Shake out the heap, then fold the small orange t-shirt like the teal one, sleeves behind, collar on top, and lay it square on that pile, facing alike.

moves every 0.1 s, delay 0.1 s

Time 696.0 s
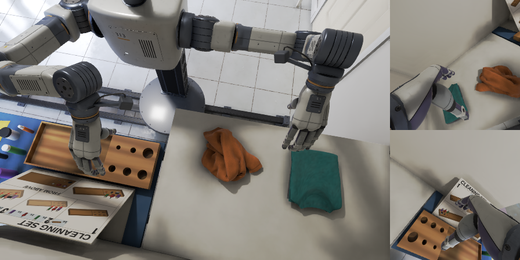C572 R435651286500600500480500402096t515488623i521606624m504606625r487607622l472604602e364629334 L561647301500600500521500598096t515512623i521394624m504394625r487393622l472396602e590659373

hold
R500499500 L500499500
R500496500e500496500 L500496500e500496500
R500491500e500491500 L500491500e500491500
R500486500e500486500 L500487500e500486500
R500483500e500482500 L500483500e500482500
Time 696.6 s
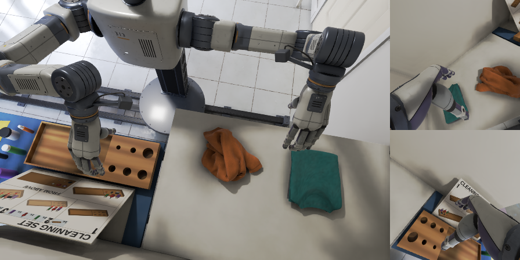C572 R435649286500600500480500402096t515488623i521606624m504606625r487607622l472604602e364625334 L561645300500600500521500598096t515512623i521394624m504394625r487393622l472396602e590656373

R500479500e500479500 L500479500e500479500
R500475500e500476500 L500474500e500476498
R500471500e501474500 L500471500e500473497
R500472500e501473500 L500472500e500473498
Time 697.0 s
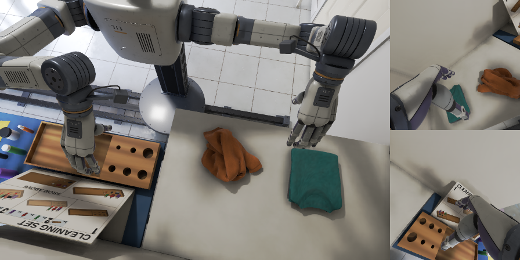C572 R435640286500600500480500402096t515488623i521606624m504606625r487607622l472604602e365616334 L561636300500600500521500598096t515512623i521394624m504394625r487393622l472396602e590647373

R500474500e500474500 L500474500e500474500
R500475500e500475500 L500475500e500475500
R500475500e500475500 L500475500e500475500
R500476500e500476500 L500476500e500476500
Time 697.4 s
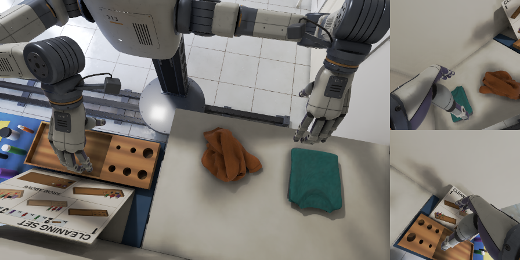C572 R435629286500600500480500402096t515488623i521606624m504606625r487607622l472604602e365606334 L561625300500600500521500598096t515512623i521394624m504394625r487393622l472396602e590637372

R500476500e500476500 L500476500e500476500
R500476500e500476500 L500476500e500476500
R500475500e500475500 L500475500e500476500
R500475500e500475500 L500475500e500475500
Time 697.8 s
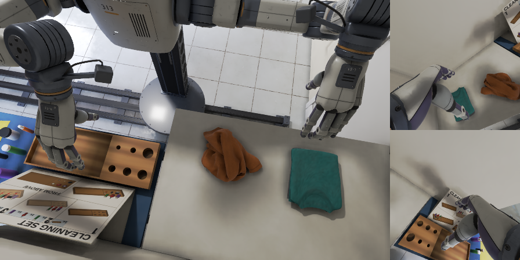C572 R435620286500600500480500402096t515488623i521606624m504606625r487607622l472604602e365596334 L561615300500600500521500598096t515512623i521394624m504394625r487393622l472396602e590627372

R500476500e500476500 L500476500e500476501
R500476500e500476500 L500476500e500476500
R500477500e500477500 L500478500e500477501
R500477500e500477500 L500477500e500477500
